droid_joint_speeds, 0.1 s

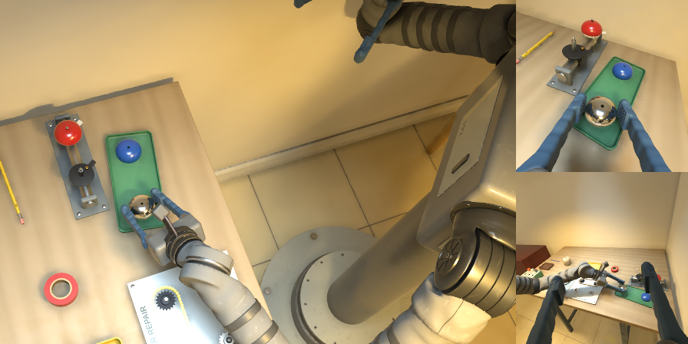R joints 44 13 -1 143 -144 120 -31, 399 -41 445, 37 90 -25, 93 -38 0, 124. L joints 8 39 -15 110 -146 58 -25, 592 241 49, 69 -44 -58, -53 -85 0, 52. Camera 395 689 1369, 1 -43 -91, -91 -38 17

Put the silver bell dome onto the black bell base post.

[0.00, 0.00, 0.00, 0.00, 0.00, 0.00, 0.00, 0.00, 0.38, 0.12, -0.04, 0.10, -0.01, 0.39, 0.12, 0.65]
